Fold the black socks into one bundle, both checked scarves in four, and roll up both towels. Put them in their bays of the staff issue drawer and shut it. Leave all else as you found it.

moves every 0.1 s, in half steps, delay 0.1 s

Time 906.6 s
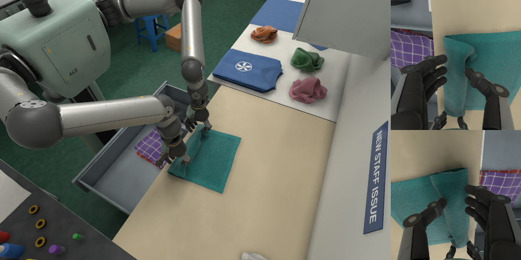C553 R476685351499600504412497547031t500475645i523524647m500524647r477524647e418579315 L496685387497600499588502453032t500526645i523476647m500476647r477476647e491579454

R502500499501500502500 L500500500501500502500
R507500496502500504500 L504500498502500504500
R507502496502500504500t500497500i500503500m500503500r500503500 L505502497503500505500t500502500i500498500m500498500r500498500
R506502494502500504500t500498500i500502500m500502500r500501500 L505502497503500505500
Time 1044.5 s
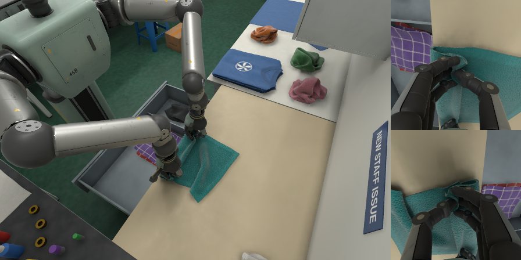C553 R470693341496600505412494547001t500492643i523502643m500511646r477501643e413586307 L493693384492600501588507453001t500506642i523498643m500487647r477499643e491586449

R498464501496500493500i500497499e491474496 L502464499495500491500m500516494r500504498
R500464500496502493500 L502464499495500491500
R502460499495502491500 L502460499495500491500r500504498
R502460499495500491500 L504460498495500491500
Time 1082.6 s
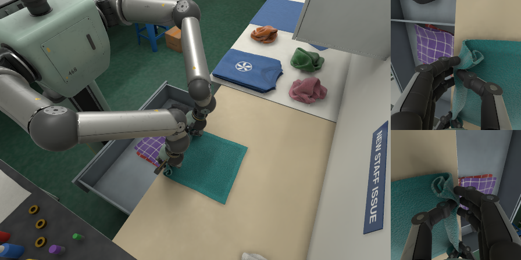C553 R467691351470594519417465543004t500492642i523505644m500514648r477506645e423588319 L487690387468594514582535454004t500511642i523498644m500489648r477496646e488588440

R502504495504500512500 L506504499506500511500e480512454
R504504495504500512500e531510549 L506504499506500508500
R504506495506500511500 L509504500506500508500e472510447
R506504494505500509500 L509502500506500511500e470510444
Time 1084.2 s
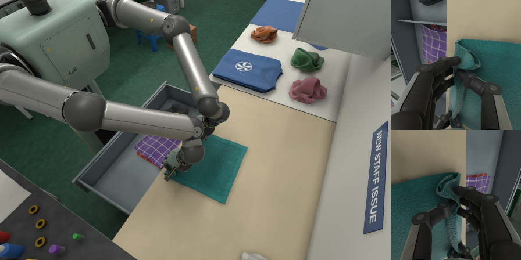C553 R472693348460588525421453540003t500493642i523506644m500514648r477506645e432592335 L492692384458588520577547457004t500510641i523499644m500489648r477496646e480592424

R503504496497500495500 L505504502499500494500
L504502503
hold
hold
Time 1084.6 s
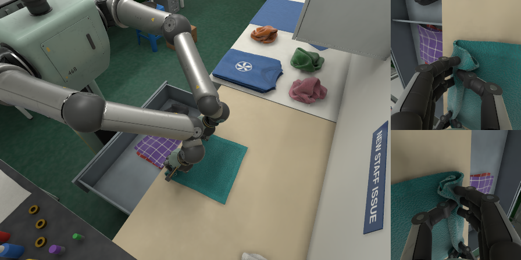C553 R474693348463590524420456541003t500493642i523506644m500514648r477506645e431592334 L493693384460590519579544457004t500510641i523499644m500489648r477496646e480592425

R495502498495500496500t500514493i500494497m500484493r500492496 L500502504497500495500t500487494i500505498m500517492r500510495
R495502496493500490500t500511495i500496498m500486494r500493497 L500502504494500489500t500489496i500503499m500515494r500508496
R495498496490502485500t500508497i500498499m500489495r500496498 L501500506492500484500t500492498i500500501m500512495r500505497
R498498496487502480500t500500501i500503501m500494497r500501500 L501500506491500480500t500498501i500494502m500505497r500498499
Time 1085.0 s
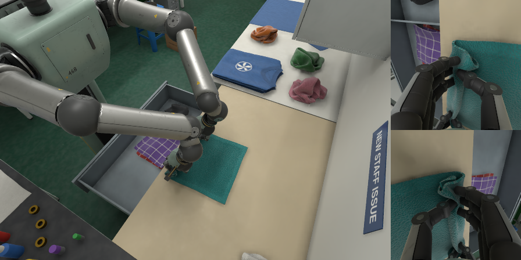C553 R474694348467592521418461542004t500492642i523506644m500514648r477506645e430591330 L494694384464592516580539455004t500511642i523498644m500489649r477496646e482591428

R498500496488500477500t500495503i500505502m500498499r500505501 L500500504490498478500t500502502i500491502m500500498r500493500
R499500498489500479500t500494503i500506502m500498499r500505501 L499500503489498479500t500503502i500490502m500499498r500493500
R499500498490502481500t500495502i500505502r500505501 L501500502489500479500t500503502i500491501r500494500
R500500500491502482500t500496501i500504501m500497498r500504500 L501500502490500481500t500504502i500492501m500500498r500495500
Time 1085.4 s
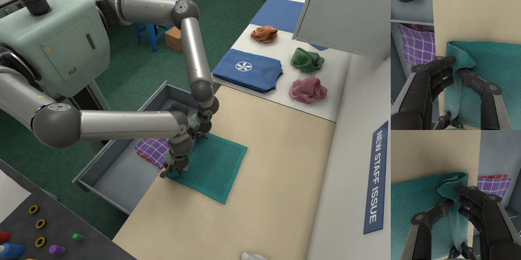C553 R474694347482597513414478545010t500487645i523511646m500515648r477512647e424587320 L494694384479597509586523453009t500513644i523489646m500487647r477489646e487587440

R500500500490500481500t500496500i500505500m500499498r500503500 L500500500491500482500t500504501i500496500m500499498r500497500
R500500500490500481500i500504500m500498498 L500502500490500481500t500504500i500499500
R502498499491500482500t500496500i500505500m500501499r500504500 L500500500491500482500t500504500i500499500m500498499r500498500
R502498499492500484500t500499499 L502500499492500484500m500498500
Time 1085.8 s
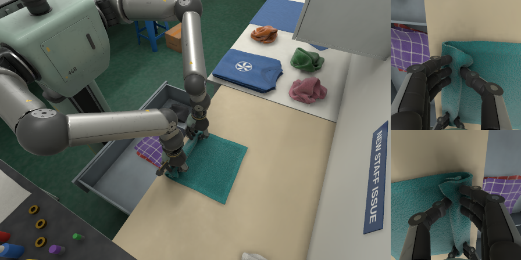C553 R474694347495600506412493547014t500483645i523515646m500514646r477515647e419586314 L495694384493600501588507452015t500517645i523485647m500485646r477485646e490585447

R504500498492502484500t500498499i500506500m500503499r500505500 L504500498492498484500i500497500m500496500r500497500
R504500498492502486500i500504500m500503499 L502500499492498486500i500497500m500496501r500497501
R504500498493500488500t500497500i500505500m500505500r500505500 L502500499493500488500t500502500i500495500m500495501r500495501
R502500499494500489500i500504500m500504500r500504500 L502502499494500489500i500497500
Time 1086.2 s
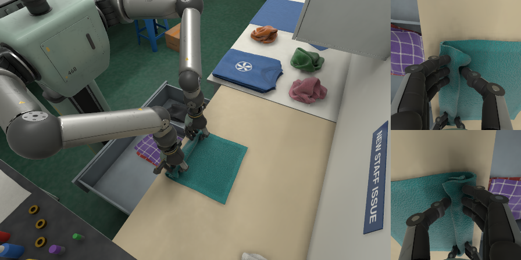C553 R475694346506600500412505547020t500481645i523521646m500518645r477520646e417584311 L496694383504600495588495453021t500519645i523482647m500481646r477482647e491584451

R502500499493500488500t500497500i500504500m500505501r500505500 L503502501494500489500t500503500i500495500m500495501r500495500
R502500499493500488500t500497500i500504500m500505501r500505500 L503502501493500488500i500498500m500497501r500497500
R502500499493500488500t500496500i500503500m500505501r500504500 L502500499493500488500t500504500i500496500m500495501r500496500
R502502499494500489500t500496500i500503500m500505500r500504500 L502500499494500489500t500502500i500498500m500497501
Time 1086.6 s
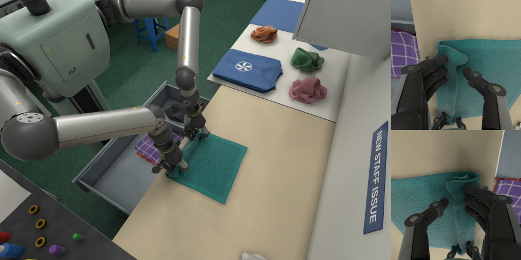C553 R476694346514599495413515547028t500478645i523525646m500523646r477525646e416584310 L497693383512599491587485454028t500522645i523477647m500477646r477477647e491584453

R502502499494500489500i500503500m500504500r500503500 L504502500494500489500t500504499i500496499m500495500r500496499
R504502498495500491500 L504504498495500491500r500497499
R502502499497500495500i500500501m500502501 L502502499497500495500i500497500
Rt500499500i500498501r500500501 Lm500499501
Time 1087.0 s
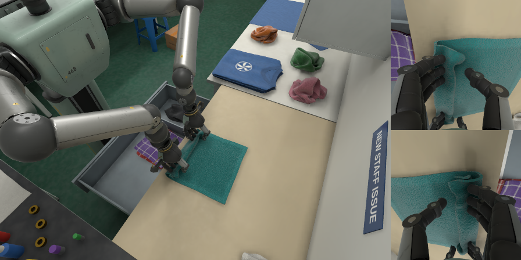C553 R477693346521597492414522546035t500474645i523529646m500527646r477528646e415584309 L497693382518597487586478454035t500526645i523473646m500473646r477473646e492583454

Rm500500501r500499501 Li500500501r500500501
R500504500i500497501r500498501 Lm500500501r500501500
Ri500497500m500499501r500497500 Li500501501m500501501
R500500500501500502500i500497500r500497500 L501498502501500502500i500502500r500502500
R500494500503500505500i500497499m500499500 L501494502503500505500i500501500r500501500
R502490499504500507500m500499500r500498500 L502490499506500506500t500499500m500501500r500500501
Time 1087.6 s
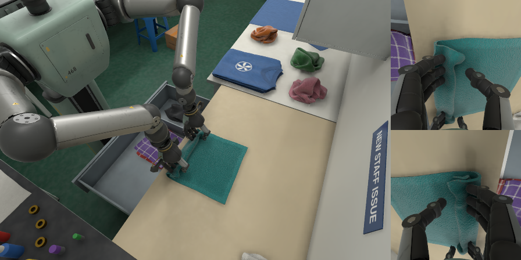C553 R477693346521598492414522546034t500474645i523526647m500526647r477526647e415583309 L497693382518598487586478454035t500526645i523473647m500473647r477473646e492583455

R499486498504500507500m500499500r500498500 L500486500506500508500t500496499i500503499m500503499r500501500
R497484499505500509500m500499500 L500484500505500509500t500500501i500502500m500502500r500502501
R498484501505500509500 L498486501504500507500t500498500m500502500r500501500
R501486502504500507500 L498486501504500507500t500501500m500501500r500502500
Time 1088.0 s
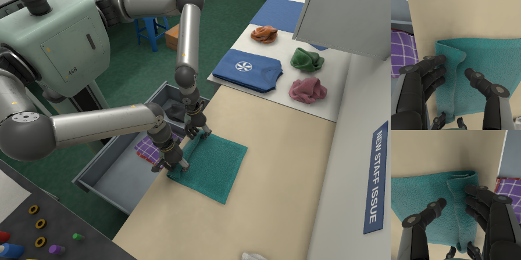C553 R477691345515599495413515547034t500474645i523524646m500525647r477524647e415582309 L498690382512599491587485454032t500525644i523475646m500475647r477474647e491582453

R498488501504500507500t500501500 L496486502504500507500t500501500
R489492506504500507500 L491490505504500507500t500501500
R481494510503500505500 L482494509504500507500
R477496512503500505500 L477498512503500505500
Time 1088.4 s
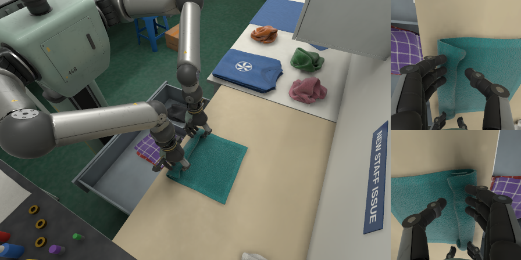C553 R477688346509600498412509547033t500474645i523524646m500525647r477524647e415581310 L497688383507600494588491453032t500525645i523475647m500476647r477475647e491581453

R477498512503500505500 L477498512503500505500
R478498514503500505500 L477498512503500505500
R480498513503500505500 L477498512503500505500
R479498511504500507500 L478498514503500505500e499498498
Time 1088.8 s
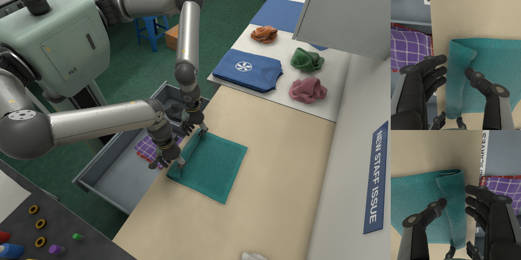C553 R472688349505600500412505548032t500474645i523524646m500525647r477524647e415581309 L493688385503600496588496453032t500526645i523475647m500476647r477476647e491581454

R477498512504498507500 L478496514503500505500e498496496
R478496514503498505500 L479496511503500505500
R480496513502500504500 L481496510503500505500
R486498508502500504500 L486498508
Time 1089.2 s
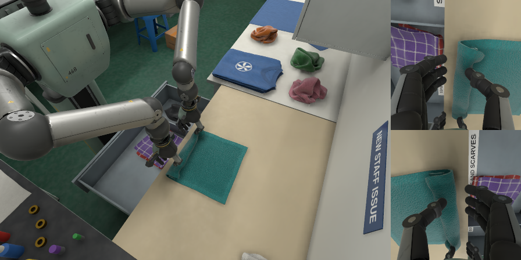C553 R467688351501600503412499547032t500474645i523524646m500525647r477524647e414581309 L488687388499600498588500453032t500526645i523475647m500476647r477476647e491580455

R493500504501500502500
hold
hold
R500502500 L500502500
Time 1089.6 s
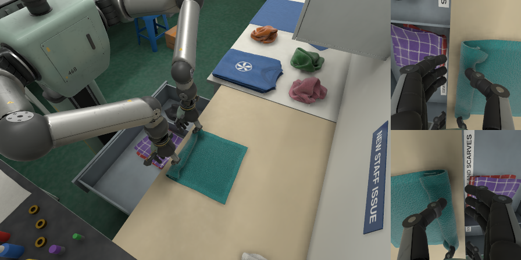C553 R466688352499600503412498547032t500474645i523524646m500525647r477524647e414581309 L486687389497600499588502453032t500526645i523475647m500476647r477476647e491580455

R502504499 L500504500
R504506498 L500506500
R503506496 L500506500
R503506496 L500506500
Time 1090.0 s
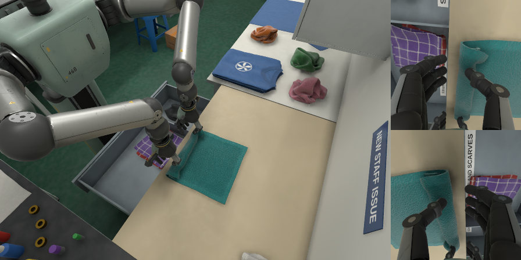C553 R467689352499600504412498547032t500474645i523524646m500525647r477524647e414582309 L487688388497600499588502453032t500526645i523475647m500476647r477476647e491580455

R504506498 L500506500
R502506499 L500506500
R502506499 L500506500
R502506499 L502506499
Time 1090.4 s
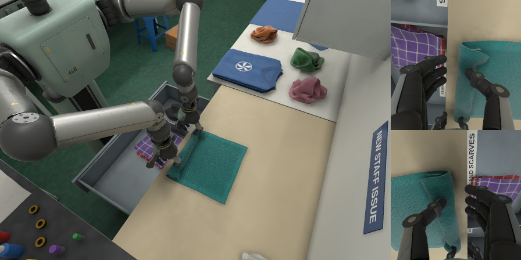C553 R468691351499600503412498547032t500474645i523524646m500525647r477524647e415583309 L487690388497600499588502453032t500526645i523475647m500476647r477476647e491581454

R502506499e506500506 L502506499
R500506500 L502506499
R500504500 L502506499
R500506500 L504506498
